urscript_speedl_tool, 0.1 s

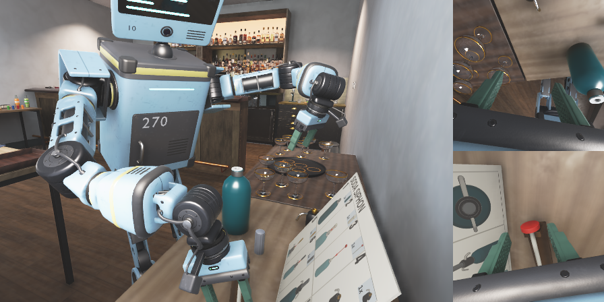R 21 408 380, 31 95 -3, -94 31 11, 56. L 252 192 815, -24 93 30, -77 1 -64, 74. Base. Camera 480, 1 26 97, 100 -2 0

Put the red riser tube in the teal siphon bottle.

speedl(in_tool([-0.002, 0.015, 0.057, 0.00, 0.00, 0.00]), a=5) # right
rq_move(125) # right
speedl(in_tool([0.000, 0.000, 0.000, 0.00, 0.00, 0.00]), a=5) # left
rq_move(83) # left
set_base([0.000, 0.000, 0.00])
